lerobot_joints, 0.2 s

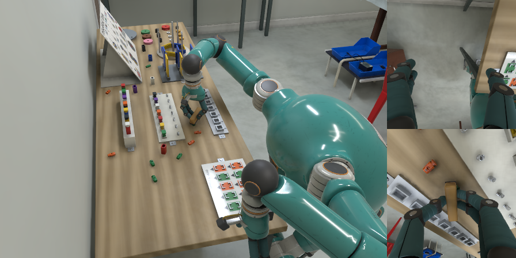R joints 120 99 -57 130 -64 105 -81, 383 -293 841, -6 -9 -99, 81 -59 0, 14, tips 0 -16 146, 12 15 147, -12 16 146. L joints 135 110 -64 119 -60 112 -44, 387 361 915, -1 0 -100, 0 -100 0, 126, tips 0 75 145, 12 -74 147, -12 -74 147. Torso joints 230. Base. Camera 608 800 1640, -16 -77 -61, -98 20 0
{"right_j1.pos": 119.9, "right_j2.pos": 98.9, "right_j3.pos": -56.6, "right_j4.pos": 129.8, "right_j5.pos": -64.3, "right_j6.pos": 105.5, "right_j7.pos": -80.5, "right_grip.pos": 11, "right_thumb_x.pos": 0.0, "right_thumb_y.pos": -15.6, "right_thumb_z.pos": 145.5, "right_index_x.pos": 11.5, "right_index_y.pos": 15.0, "right_index_z.pos": 146.7, "right_middle_x.pos": -11.5, "right_middle_y.pos": 15.7, "right_middle_z.pos": 146.3, "left_j1.pos": 135.0, "left_j2.pos": 110.2, "left_j3.pos": -64.3, "left_j4.pos": 118.6, "left_j5.pos": -60.4, "left_j6.pos": 111.5, "left_j7.pos": -44.2, "left_grip.pos": 100, "left_thumb_x.pos": 0.0, "left_thumb_y.pos": 75.1, "left_thumb_z.pos": 145.5, "left_index_x.pos": 11.5, "left_index_y.pos": -74.0, "left_index_z.pos": 146.6, "left_middle_x.pos": -11.5, "left_middle_y.pos": -74.0, "left_middle_z.pos": 146.6, "t1.pos": 230.2, "forward.pos": 0.0, "left.pos": 0.0, "turn_left.pos": 0.0}

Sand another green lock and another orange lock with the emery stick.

{"right_j1.pos": 119.9, "right_j2.pos": 95.0, "right_j3.pos": -56.9, "right_j4.pos": 128.4, "right_j5.pos": -65.5, "right_j6.pos": 105.7, "right_j7.pos": -78.3, "right_grip.pos": 0, "right_thumb_x.pos": 0.0, "right_thumb_y.pos": 8.9, "right_thumb_z.pos": 134.0, "right_index_x.pos": 11.5, "right_index_y.pos": -6.6, "right_index_z.pos": 137.1, "right_middle_x.pos": -11.5, "right_middle_y.pos": -3.1, "right_middle_z.pos": 138.4, "left_j1.pos": 135.0, "left_j2.pos": 110.1, "left_j3.pos": -64.3, "left_j4.pos": 118.6, "left_j5.pos": -60.4, "left_j6.pos": 111.6, "left_j7.pos": -44.2, "left_grip.pos": 100, "left_thumb_x.pos": 0.0, "left_thumb_y.pos": 75.1, "left_thumb_z.pos": 145.4, "left_index_x.pos": 11.5, "left_index_y.pos": -74.0, "left_index_z.pos": 146.6, "left_middle_x.pos": -11.5, "left_middle_y.pos": -74.0, "left_middle_z.pos": 146.5, "t1.pos": 230.1, "forward.pos": 0.0, "left.pos": 0.0, "turn_left.pos": 0.0}
